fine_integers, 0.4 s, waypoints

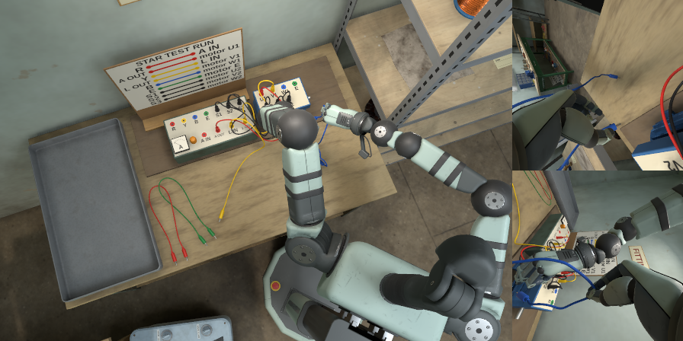R 451 318 1155, 47 45 -76, -35 89 30, 0, tips 12 35 105, 14 42 105, 5 37 53, -9 36 47. L 447 356 1009, 64 3 -76, 37 86 35, 17, tips 13 -19 104, 13 -60 105, 5 -37 62, -8 -34 56. Base. Camera -44 301 2268, 21 11 -97, 44 -90 0
45066,31755,115453,-3466,24880,5373,0,1174,3509,10487,1417,4168,10507,546,3737,5312,-851,3610,4702,44747,35579,100880,6252,23781,2724,1707,1287,-1879,10422,1306,-6019,10532,472,-3674,6232,-816,-3376,5592,0,0,0

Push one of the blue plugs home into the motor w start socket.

45053,31730,115469,-3413,24837,5373,87,1462,5060,9900,1702,2763,9900,547,3739,5303,-846,3513,4818,46104,34916,100347,6254,23782,2724,1103,1287,-2183,10372,1307,-5712,10482,463,-3677,6244,-815,-3382,5542,-2,-8,-2
